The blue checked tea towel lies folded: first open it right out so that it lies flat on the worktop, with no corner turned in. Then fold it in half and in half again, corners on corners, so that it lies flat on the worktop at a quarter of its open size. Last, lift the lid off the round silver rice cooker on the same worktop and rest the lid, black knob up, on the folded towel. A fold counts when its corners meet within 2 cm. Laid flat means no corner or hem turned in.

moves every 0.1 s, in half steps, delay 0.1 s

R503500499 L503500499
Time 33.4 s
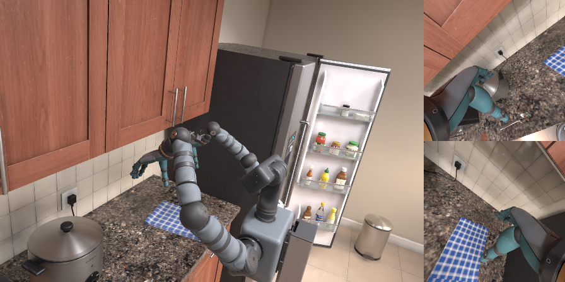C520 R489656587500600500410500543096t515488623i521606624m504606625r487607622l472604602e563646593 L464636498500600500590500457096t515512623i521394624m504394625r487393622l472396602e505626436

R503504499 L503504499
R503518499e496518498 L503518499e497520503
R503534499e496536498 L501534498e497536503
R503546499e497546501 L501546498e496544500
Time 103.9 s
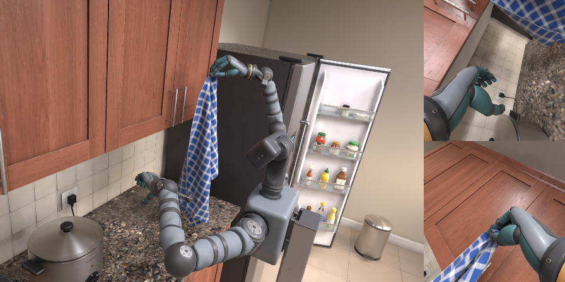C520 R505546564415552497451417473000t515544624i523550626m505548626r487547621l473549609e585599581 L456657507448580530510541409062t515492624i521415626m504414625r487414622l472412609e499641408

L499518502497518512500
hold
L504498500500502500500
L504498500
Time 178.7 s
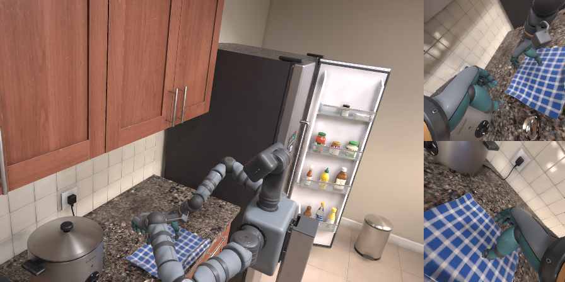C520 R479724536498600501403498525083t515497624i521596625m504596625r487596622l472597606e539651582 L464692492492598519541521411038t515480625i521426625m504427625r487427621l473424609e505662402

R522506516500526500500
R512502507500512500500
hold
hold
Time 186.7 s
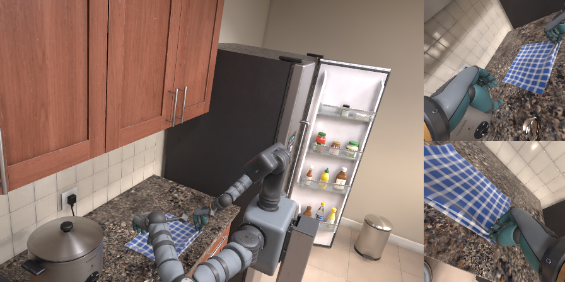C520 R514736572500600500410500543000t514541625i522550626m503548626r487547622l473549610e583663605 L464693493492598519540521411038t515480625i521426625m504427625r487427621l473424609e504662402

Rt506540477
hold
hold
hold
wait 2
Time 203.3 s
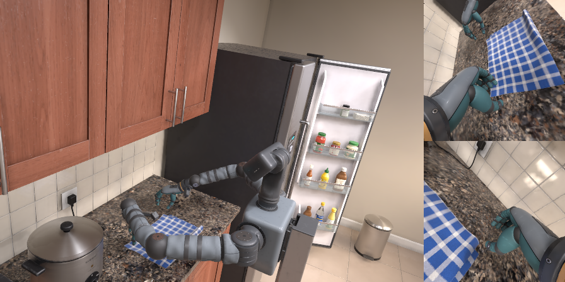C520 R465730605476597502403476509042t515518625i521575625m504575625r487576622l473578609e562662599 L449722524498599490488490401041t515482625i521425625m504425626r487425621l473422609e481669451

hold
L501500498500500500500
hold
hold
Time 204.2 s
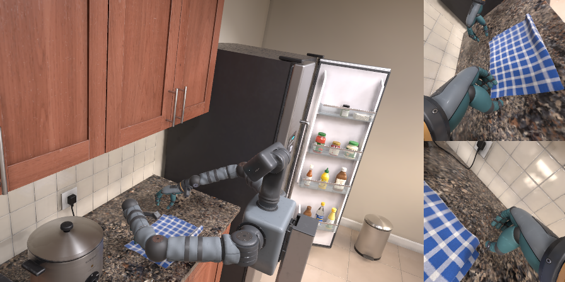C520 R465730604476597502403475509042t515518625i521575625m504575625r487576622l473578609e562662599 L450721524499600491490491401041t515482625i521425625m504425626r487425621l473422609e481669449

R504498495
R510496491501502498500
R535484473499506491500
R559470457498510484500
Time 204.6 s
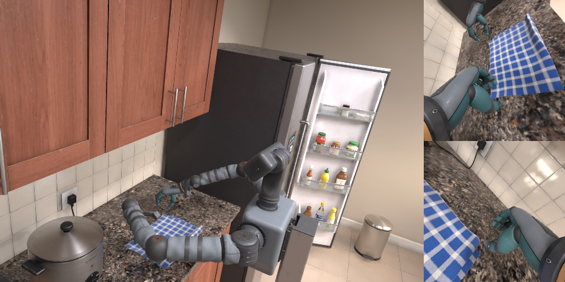C520 R468729602479598503403479511042t515518625i521575625m504575625r487576622l473578609e564661600 L450721524499600491490491401041t515482625i521425625m504425626r487425621l473422609e481669449

R571462449497514481500
R574466446496514479500
R570474447496514479500e523472503
R565482447496514479500
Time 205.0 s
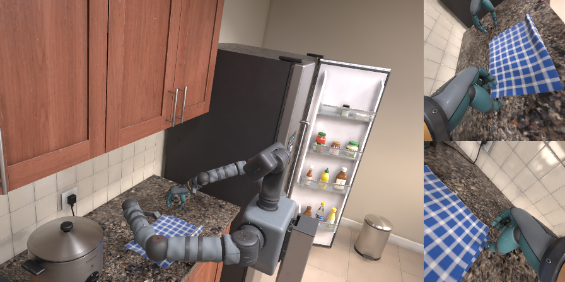C520 R482722593491600502402491520042t515518625i521575625m504575625r487576622l473578609e572657603 L450721524499600491490491401041t515482625i521425625m504425626r487425621l473422609e481669449

R562494450494512478500
R562502450493512480500
R563506448492512482500
R561508447492512482500
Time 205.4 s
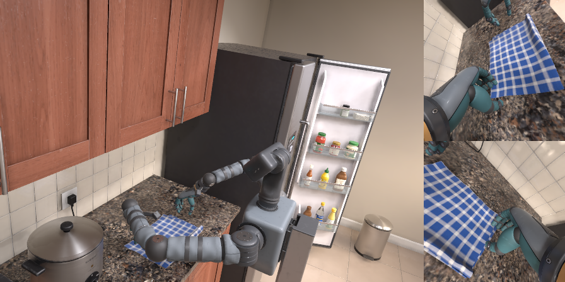C520 R497722580507600497405508531042t515518625i521575625m504575625r487576622l473578609e577653603 L450721524499600491490491401041t515482625i521425625m504425626r487425621l473422609e481669449

R558510448493512480500e489488495
R558508450495512481500
R558508450495512481500
R554508453494512482500
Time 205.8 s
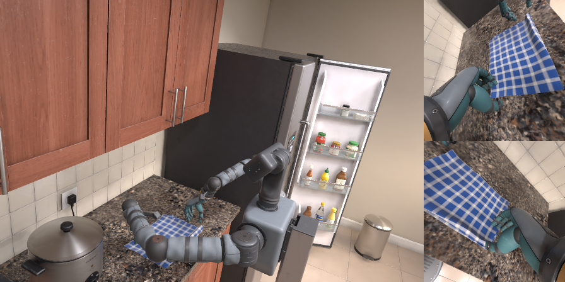C520 R509723571519598492410520538042t515518625i521575625m504575625r487576622l473578609e576652603 L450721524499600491490491401041t515482625i521425625m504425626r487425621l473422609e481669449

R536506472496506490500
hold
hold
R501500498 L503500499
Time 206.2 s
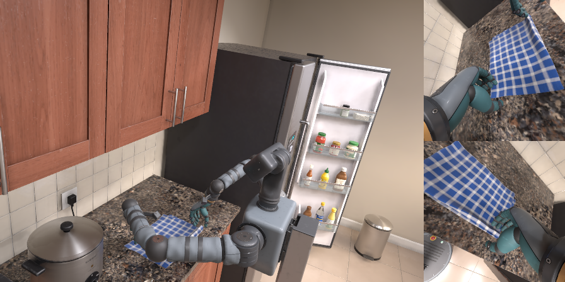C520 R515724566524596489413527541042t515518625i521575625m504575625r487576622l473578609e575652603 L450721524499600491490491401041t515482625i521425625m504425626r487425621l473422609e481669449

R503502497
R509516499
R514530502
R515530500
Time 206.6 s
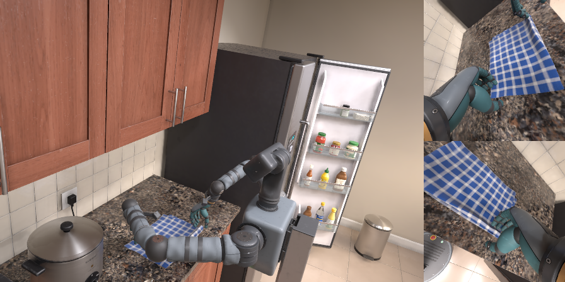C520 R516728566525596489413527541042t515518625i521575625m504575625r487576622l473578609e576653603 L450721524499600491490491401041t515482625i521425625m504425626r487425621l473422609e481669449

R515524495
R514518493
R514516493
R514514493
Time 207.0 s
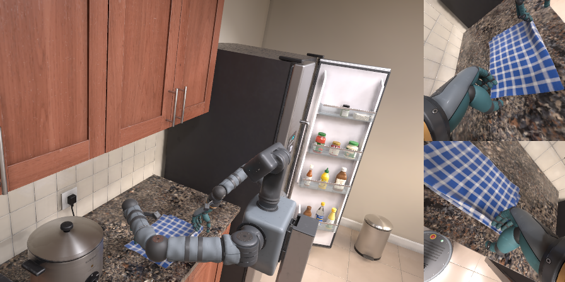C520 R519732565525596489413527541042t515518625i521575625m504575625r487576622l473578609e576655603 L450721524499600491490491401041t515482625i521425625m504425626r487425621l473422609e481669449

R512514492
R511512494
R513512495
R511512494
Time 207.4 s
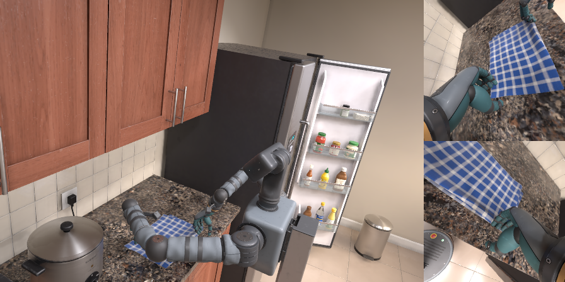C520 R521735564524596489413527541041t515518625i521574625m504575625r487576622l473578609e577657604 L450721524499600491490491401041t515482625i521425625m504425626r487425621l473422609e481669449

R509512495i501501500
R506510496e492498499
R505508498
hold
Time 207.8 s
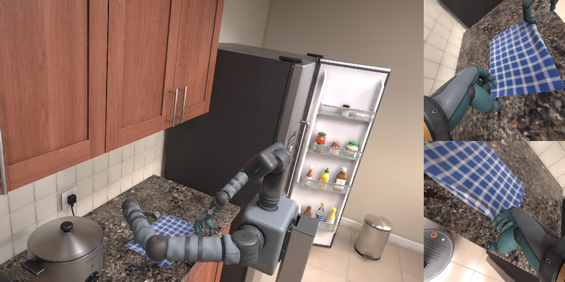C520 R522738563524596489413527541042t515518625i521575625m504575625r487576622l473578609e576658604 L450721524499600491490491401041t515482625i521425625m504425626r487425621l473422609e481669449

hold
Ri499500500
hold
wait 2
R500500500
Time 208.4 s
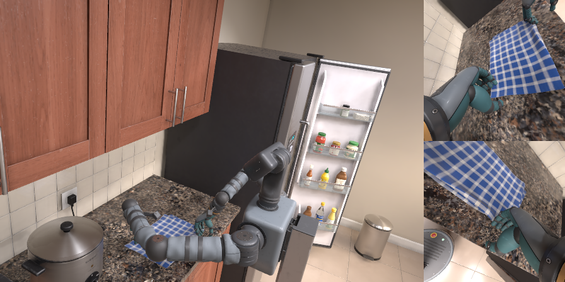C520 R523738563524596489413527541042t515518625i521575625m504575625r487576622l473578609e576658604 L450721524499600491490491401041t515482625i521425625m504425626r487425621l473422609e481669449

R499500502
hold
hold
R501488498i501500500
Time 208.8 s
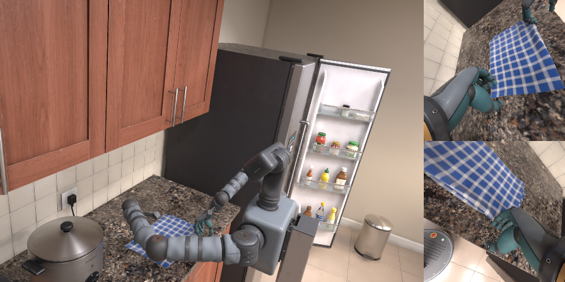C520 R522738564525596489413527541042t515518625i521575625m504575625r487576622l473578609e576658604 L450721524499600491490491401041t515482625i521425625m504425626r487425621l473422609e481669449

R501474498
R501468498
R496468500
R483466504
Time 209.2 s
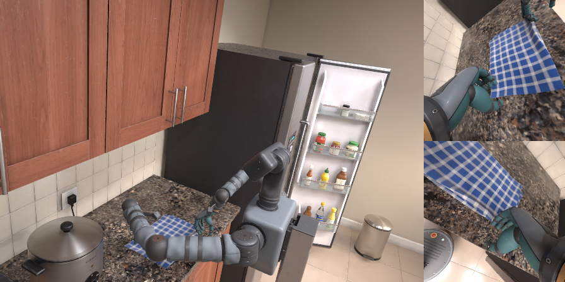C520 R522733564524596489413527541042t515518625i522575625m504575625r487576622l473578609e578656604 L450721524499600491490491401041t515482625i521425625m504425626r487425621l473422609e481669449

R474466506
R469464507
R472466506
R484478502
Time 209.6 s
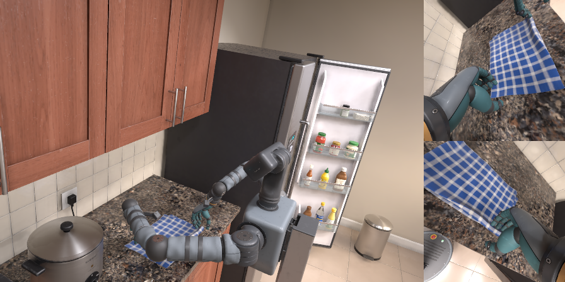C520 R517726566525596489413527541042t515518625i522575625m504575625r487576622l473578609e576653603 L450721524499600491490491401041t515482625i521425625m504425626r487425621l473422609e481669449

hold
hold
hold
R478496526504494510500
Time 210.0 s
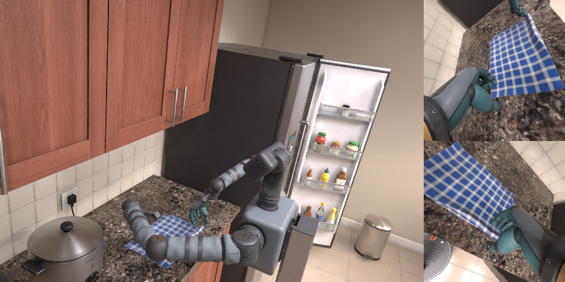C520 R515723566525596489413527541042t515518625i522575625m504575625r487576622l473578609e575652603 L450721524499600491490491401041t515482625i521425625m504425626r487425621l473422609e481669449

R454492552508486523500e518504503
R446492562509484525500
R445494559509484525500
R444498557509484525500
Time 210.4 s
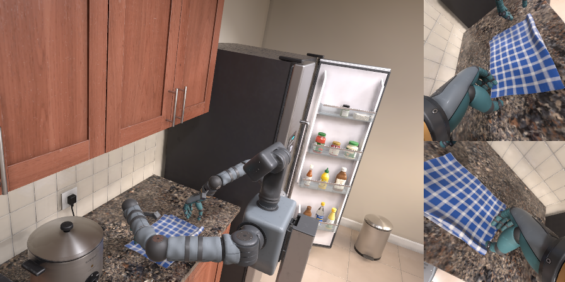C520 R504722577511599496406512533042t515518625i522575625m504575625r487576622l473578609e579652603 L450721524499600491490491401041t515482625i521425625m504425626r487425621l473422609e481669449

R443502554509484525500
R440510551506484522500
R438518546504486521500e471512497
R437522543504488521500
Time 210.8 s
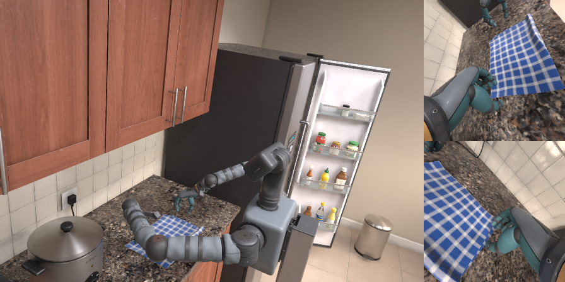C520 R490724590494600501403494522042t515518625i522575625m504575625r487576622l473578609e579656604 L450721524499600491490491401041t515482625i521425625m504425626r487425621l473422609e481669449

R435522542504486521500
R435522542503486519500
R440522540503488519500
R462514523
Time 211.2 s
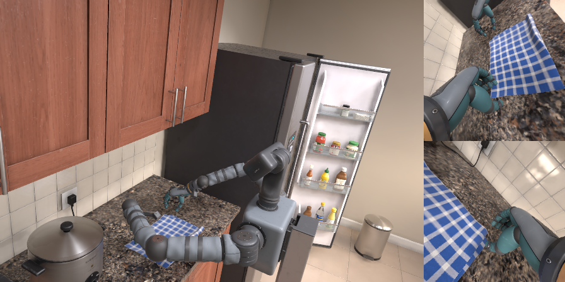C520 R473729601478597502403477510042t515518625i522575625m504575625r487576622l473578609e569660602 L450721524499600491490491401041t515482625i521425625m504425626r487425621l473422609e481669449

R490504504500498504500
R502496496
hold
hold
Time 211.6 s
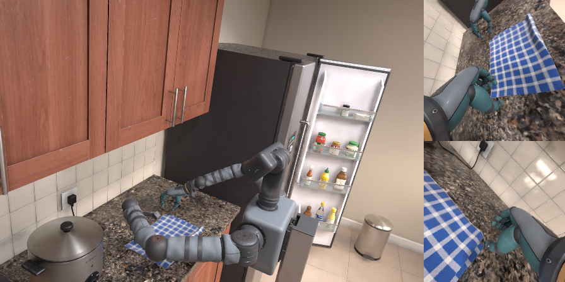C520 R472730603476597502403476509042t515518625i522575625m504575625r487576622l473578609e568660602 L450721524499600491490491401041t515482625i521425625m504425626r487425621l473422609e481669449

hold
hold
R503500493
hold
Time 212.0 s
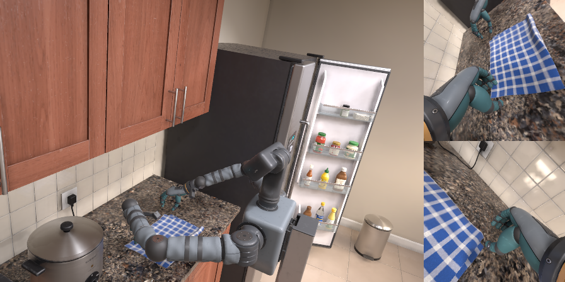C520 R472730603476597502403476509042t515518625i522575625m504575625r487576622l473578609e567660601 L450721524499600491490491401041t515482625i521425625m504425626r487425621l473422609e481669449

R502500494
hold
R502500494
hold
R504510495
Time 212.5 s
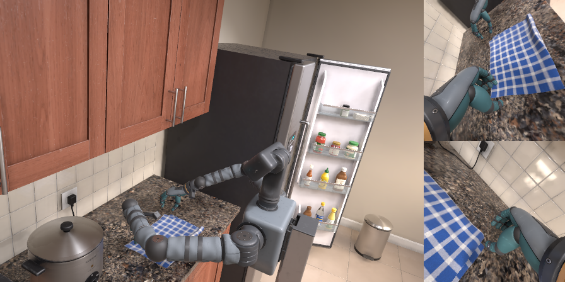C520 R472730602476597502403476509042t515518625i522575625m504575625r487576622l473578609e567661602 L450721524499600491490491401041t515482625i521425625m504425626r487425621l473422609e481669449

R503530497
R503538497
R502528496
R502516496
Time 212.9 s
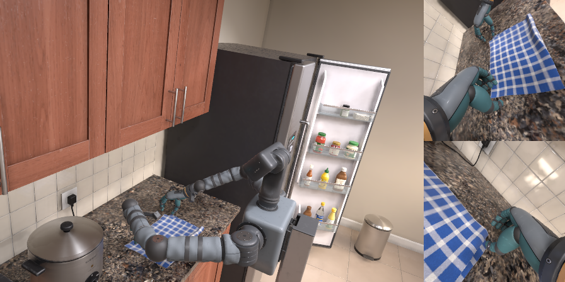C520 R472737602476597502403476509042t515518625i522575625m504575625r487576622l473578609e566665601 L450721524499600491490491401041t515482625i521425625m504425626r487425621l473422609e481669449

R503512497
R503508497
hold
R499506497
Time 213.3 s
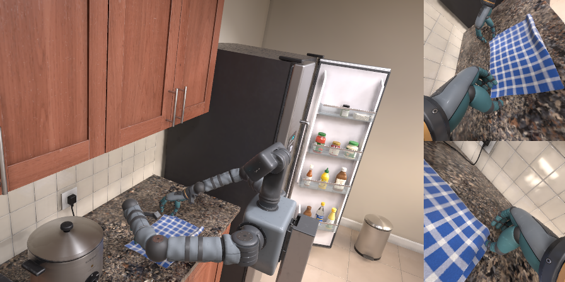C520 R472738602476597502403475509041t515519624i522575625m504575625r487576622l473578609e566666601 L450721524499600491490491401041t515482625i521425625m504425626r487425621l473422609e481669449

R494506498
R493506497
R492506494
R491506496t501499500
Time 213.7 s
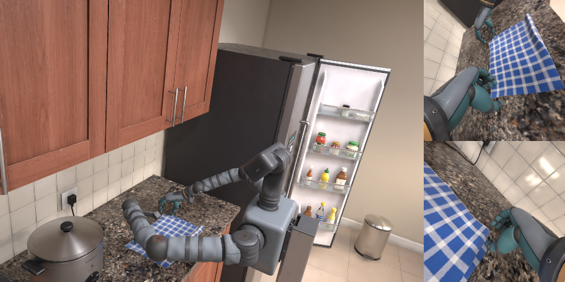C520 R470738602476597502403476509041t514519624i522575625m504575625r487576622l473578609e565666600 L450721524499600491490491401041t515482625i521425625m504425626r487425621l473422609e481669449

R491506496
R493506497
R493504497
R495504496
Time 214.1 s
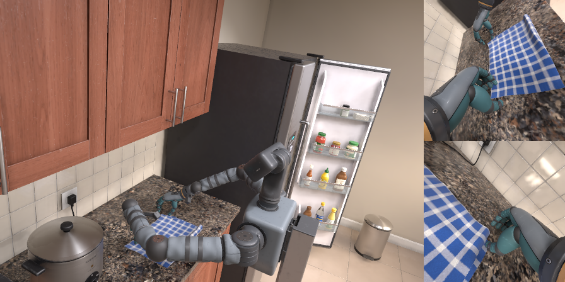C520 R468738601476597502403476509042t515518624i522575625m504575625r487576622l473578609e562665599 L450721524499600491490491401041t515482625i521425625m504425626r487425621l473422609e481669449

Rt501500500
R503502497
R503496497t502500500e493494497
R503488499t502500500e494490498
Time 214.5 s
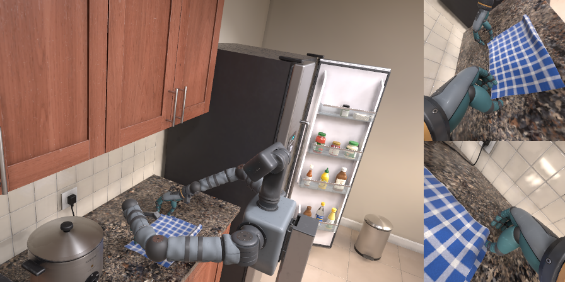C520 R467737601476597502403476509042t515518624i522575625m504575625r487576622l473578609e561665599 L450721524499600491490491401041t515482625i521425625m504425626r487425621l473422609e481669449

R503480499e498486499
R498470499t499501500e494486500
R491464496e488484493
R489470495e483488493
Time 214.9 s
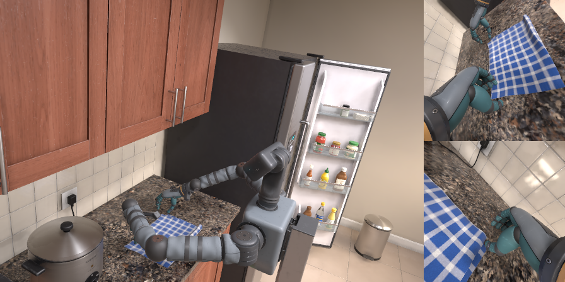C520 R465732602476597502403476509041t516519624i522575625m504575625r487576622l473578609e561661599 L450721524499600491490491401041t515482625i521425625m504425626r487425621l473422609e481669449

R495486496
hold
R504500495
hold
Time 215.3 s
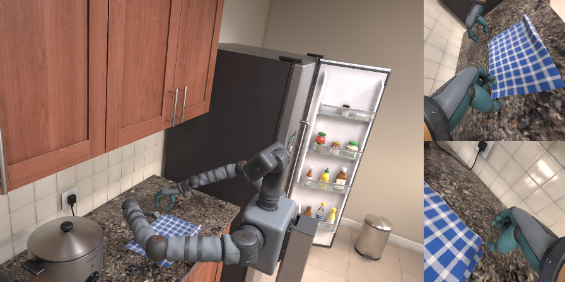C520 R464730602476597502403476509041t515519624i522575625m504575625r487576622l473578609e560661599 L450721524499600491490491401041t515482625i521425625m504425626r487425621l473422609e481669449

hold
hold
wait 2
R506500496
hold
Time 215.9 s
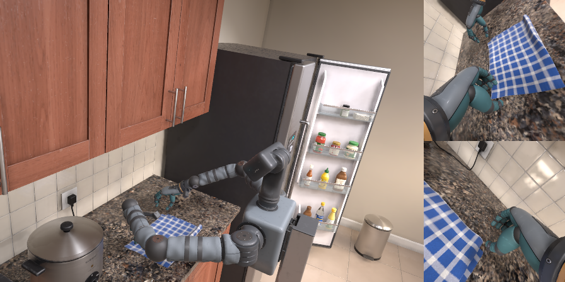C520 R464730602476597502403476509041t515519624i522575625m504575625r487576622l473578609e560661599 L450721524499600491490491401041t515482625i521425625m504425626r487425621l473422609e481669449

hold
hold
R489510485e483518493
R477520477e471532486 Le498504510
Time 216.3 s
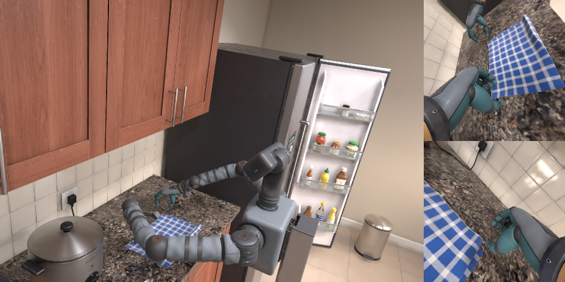C520 R463731601476597502403476509041t515519624i522575625m504575625r487576622l473578609e559662598 L450721524499600491490491401041t515482625i521425625m504425626r487425621l473422609e481669449

R480522481
R489518489
R497516492
R502516494
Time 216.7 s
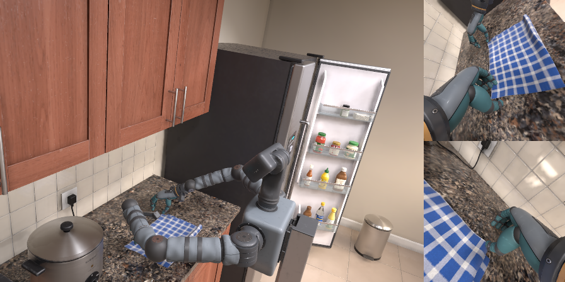C520 R460736599476597502403476509041t515519624i522575625m504575625r487576622l473578609e556666596 L450721524499600491490491401041t515482625i521425625m504425626r487425621l473422609e481669449

R504514495
R504512495
R506508496
R508506497
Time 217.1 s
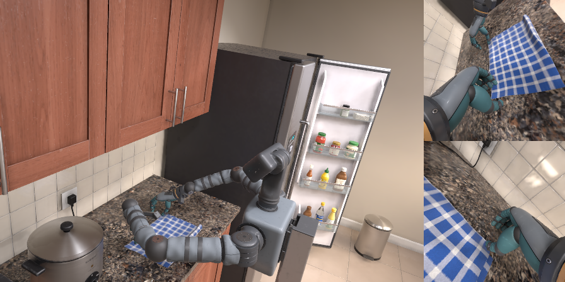C520 R460738599476597502403475509041t515519624i522575625m504575625r487576622l473578609e555668596 L450721524499600491490491401041t515482625i521425625m504425626r487425621l473422609e481669449

R512506498t500499500
R515504500
R517504501t500497501
R516504502t499496501
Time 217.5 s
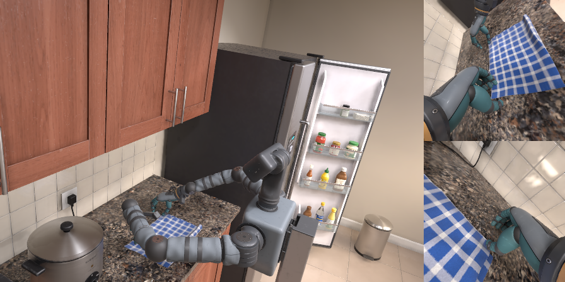C520 R461738599476597502403476509039t515521624i522575625m504575625r487576622l473578609e556668597 L450721524499600491490491401041t515482625i521425625m504425626r487425621l473422609e481669449

R517504501t499495501
R519504501t499494501
R516504502t499494501
R514504502t499494501
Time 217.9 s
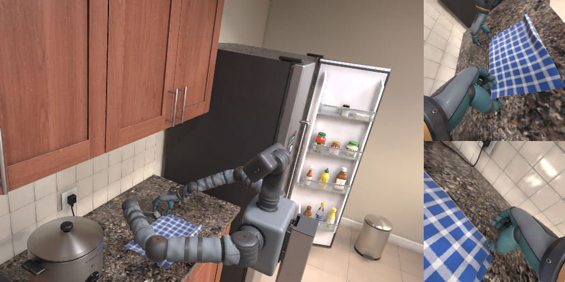C520 R463738600475597502404475509039t515521624i522575625m504575625r487576622l473578609e559668598 L450721524499600491490491401041t515482625i521425625m504425626r487425621l473422609e481669449

Rt499494500
R510504498t499494500
R508498497t499493500
R507492499
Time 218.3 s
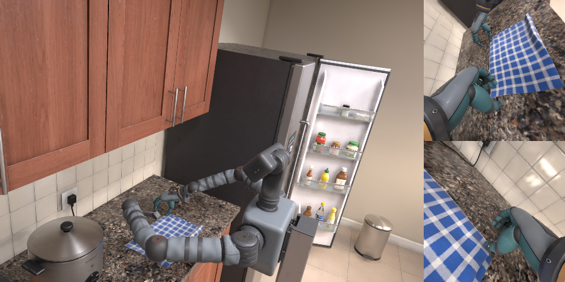C520 R464738601476597502403476509041t515519624i522575625m504575625r487576622l473578609e560668598 L450721524499600491490491401041t515482625i521425625m504425626r487425621l473422609e481669449

R506482500
R506474502t500501500
R505468509t500504500
R506468516t501505500
